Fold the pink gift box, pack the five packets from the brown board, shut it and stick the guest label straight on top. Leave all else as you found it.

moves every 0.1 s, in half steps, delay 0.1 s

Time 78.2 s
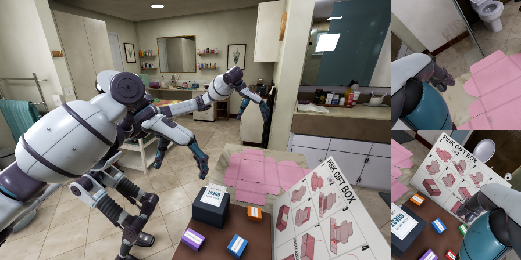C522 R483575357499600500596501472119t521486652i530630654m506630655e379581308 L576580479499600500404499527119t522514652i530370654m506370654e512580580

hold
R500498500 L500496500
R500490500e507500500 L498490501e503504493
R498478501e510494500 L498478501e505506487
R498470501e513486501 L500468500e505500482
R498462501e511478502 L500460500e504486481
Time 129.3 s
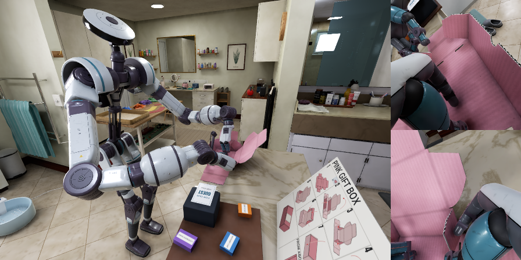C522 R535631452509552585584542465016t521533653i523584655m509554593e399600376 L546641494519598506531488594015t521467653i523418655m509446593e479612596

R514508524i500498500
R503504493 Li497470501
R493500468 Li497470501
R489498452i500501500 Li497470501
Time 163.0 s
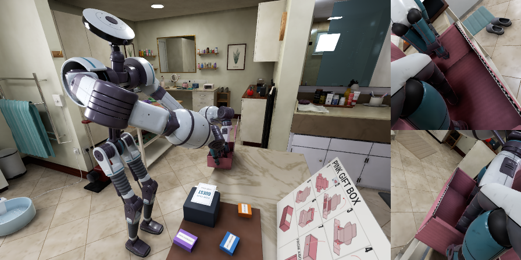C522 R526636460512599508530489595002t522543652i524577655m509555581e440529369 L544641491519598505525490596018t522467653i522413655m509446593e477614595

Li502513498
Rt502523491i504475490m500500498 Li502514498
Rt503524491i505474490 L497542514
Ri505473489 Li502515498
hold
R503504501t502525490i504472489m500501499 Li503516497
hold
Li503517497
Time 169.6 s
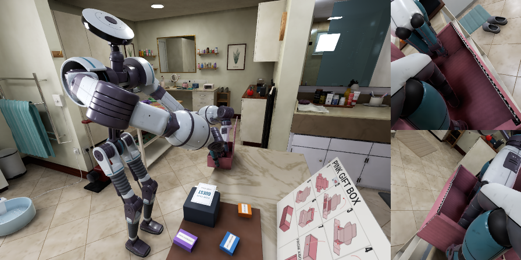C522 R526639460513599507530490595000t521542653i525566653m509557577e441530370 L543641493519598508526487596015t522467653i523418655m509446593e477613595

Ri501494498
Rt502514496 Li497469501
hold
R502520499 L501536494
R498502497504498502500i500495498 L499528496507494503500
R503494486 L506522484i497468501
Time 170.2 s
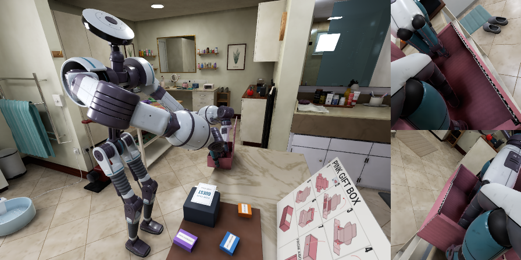C522 R526639460512599506530490595000t521542653i526566653m509557577e441530370 L543641493519598508526488596015t522467653i523418655m509446593e477613595

R513494467503500501500 L518522463
R524494447502504499500i501492497 L530524441506502498500
R532496437503506501500 L536528429506504498500i497475499
R536500436503506501500t500513496 L537528426504506499500i499483499
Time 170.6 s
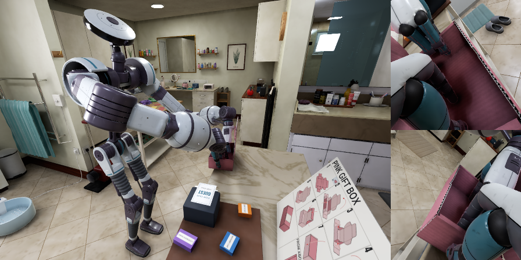C522 R528638454512599507530490595000t522543653i525568653m509556579e438532367 L546640488518598509524487596021t522467653i521405657m509446593e480613590

R539502437501506502500 L537528426506506501500i499487499
R535502442500506500500 L537528431504506499500i499491500
R534502443500506500500 L536530436504506499500i500494500
R526504450 L530530445i500497500
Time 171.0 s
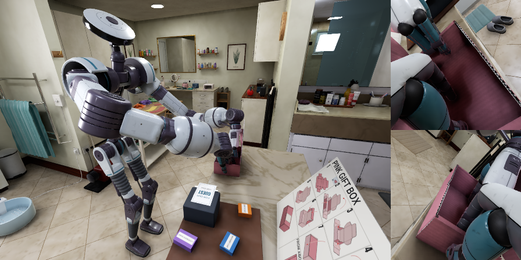C522 R535637441512599507534489593000t521543653i525568653m509556579e435535366 L554640474518598508528487595023t522467653i521402656m509446593e487610576

R522504458501504502500 L525530456506502498500i500498500
R515504473t502510497i502489496 L517528471i499498500
L511528488506500498500i499499501
R502504496t501504499i501494498 Li499499501
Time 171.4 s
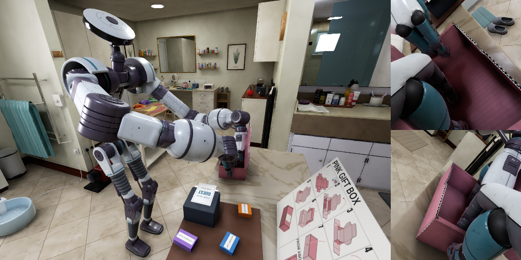C522 R539637433512599508537488592000t520545652i525570654m509556579e434537365 L558640464519598507531487594019t522467653i522409655m509446593e491607566

R501504497t500499500i500499500 Li499499501
Ri500500499 L505528504i499500500
Rt500499500i500500499 Li499501500
Rt500499500i500500499 Li499502500
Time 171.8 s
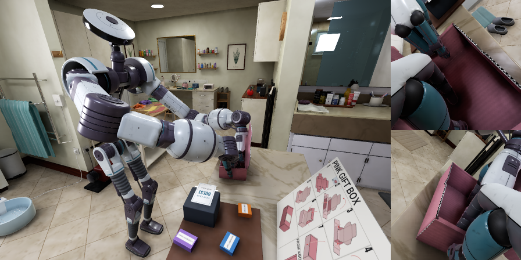C522 R539637433512599507537489592000t520544652i524572654m509556579e434537365 L558641464519598507531487594018t522467653i522411655m509446593e491607566

Rt500498500 Li500502500
Rt500494500i499503500m500500501 Li500503500
Rt501490500i499509500m500501504 Li500504500
Rt501490501i498513501m500498508
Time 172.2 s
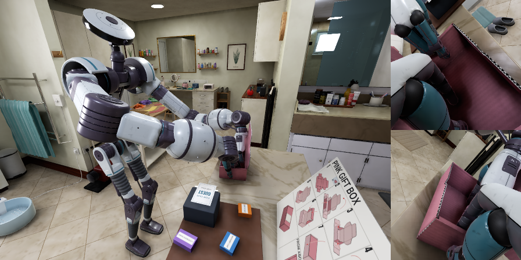C522 R539637433512599507537489592005t520540652i524575654m509556579e434537365 L558641464519598507531487594017t522467653i522413655m509446593e491607566

Ri499508501m499498510 Li500505500
hold
Rt501499500i500499500m500500503 Li500506499
R503482501m500500504 L505504511
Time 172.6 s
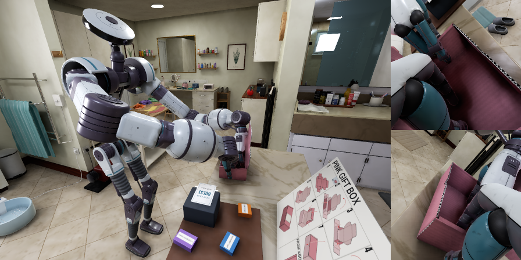C522 R539637433512599507537489592017t521532653i523585655m508554589e434537365 L558641463519598507531488594017t522467653i522414656m509446593e491607566

R503438501m500501504 L502460513i501507499
R501398494498502501500t500497500i500502500m500501504 L497416514i500506499
R493382486498506501500t500493500i499505500m500500501 L492382513i499500500
R474408462501514502500t500494500i499505500 L488398532i500497500e521474512
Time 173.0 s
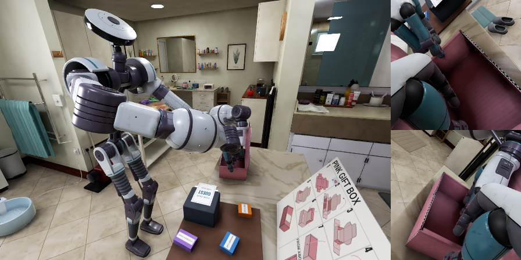C522 R539620432512599506538490592021t521529653i522587655m509555593e431525362 L558627466520598509530485594014t522467653i523420655m509446593e495603567

R460444428502524503500 L500422560e513480533
R452476402502534503500 L515444585501502502500i500498500
R451490393502538503500 L526458601498504501500
R447498395502538506500 L527470603496512501500t500502500i500499500
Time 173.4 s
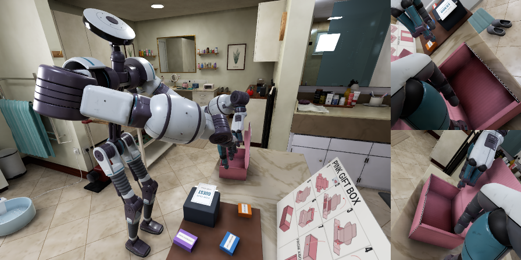C522 R532611417512599505554489583026t521526653i522590655m509554593e419518356 L559614478520598509531485594015t522467653i523417655m509446593e496600573

R446498397502538506500 L527480593491524497500
R447496395501538504500 L528482576487532495500t500501500
R445498392501538504500 L526486562485536493500
R455500414501530504500 L525490553485536493500
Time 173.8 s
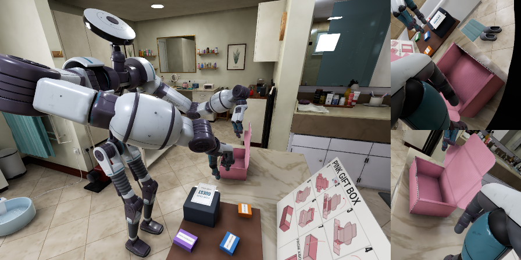C522 R521610396510599503574490566026t521526653i522590655m509554593e402512349 L565609495524597498546491589017t521468653i523416655m509446593e496597587

R478500454 L524490549485536493500
R495504489 L527492550485534493500
L529494553485534493500
L529494553484534491500
